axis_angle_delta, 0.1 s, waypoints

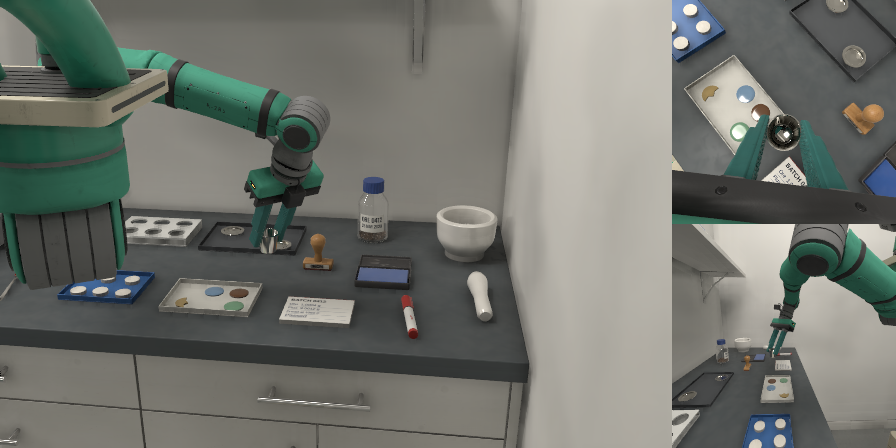R 554 -121 128, 35 33 -88, 68 -74 -1, 39. Camera -668 -412 644, 92 12 -37, 13 -99 0

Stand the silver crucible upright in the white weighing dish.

position: 4.2 -6.3 0.6; rotation: -0.03 -0.01 -1.00 17.1; gripper: 3.0
